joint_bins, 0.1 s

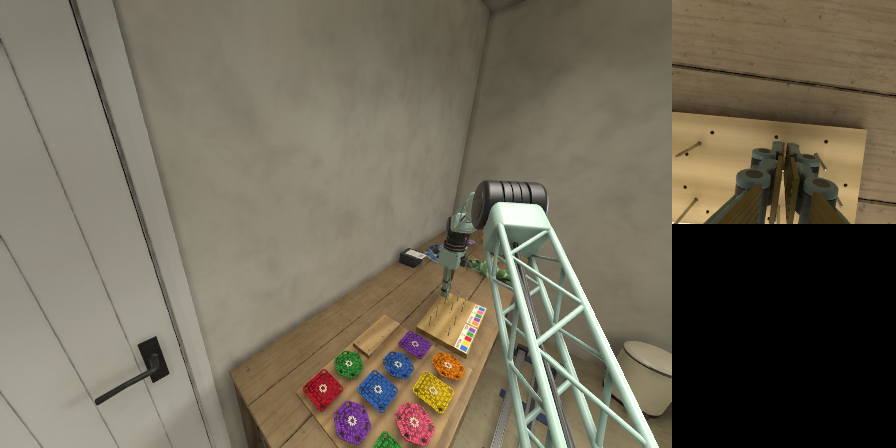R joints 19 59 62 0 59 -63, 981 -320 92, 0 0 -100, 70 -72 0, 2. Torso joints 125. Base. Camera 73 210 776, 94 0 -34, 0 -100 0

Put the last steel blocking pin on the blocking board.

128 128 128 128 127 128 0 128 128 128 128
